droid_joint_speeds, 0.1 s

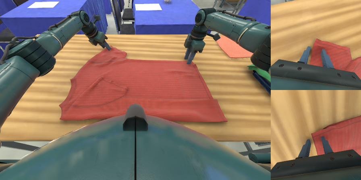R joints 87 28 -96 43 94 -88 105, 609 -299 816, -8 -1 -100, -100 0 8, 37. L joints 79 14 -68 27 83 -65 -26, 721 184 822, 35 -30 -89, -57 -82 5, 37. Torso joints 297. Base. Head 0 54. Camera 102 0 1215, 59 0 -81, 0 -100 0

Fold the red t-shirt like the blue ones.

[-0.01, 0.07, 0.00, 0.13, -0.01, 0.02, 0.06, 0.66, -0.03, -0.02, 0.04, -0.07, 0.03, 0.03, -0.07, 0.66, 0.000, 0.000, 0.000, 0.00, 0.00, 0.00]
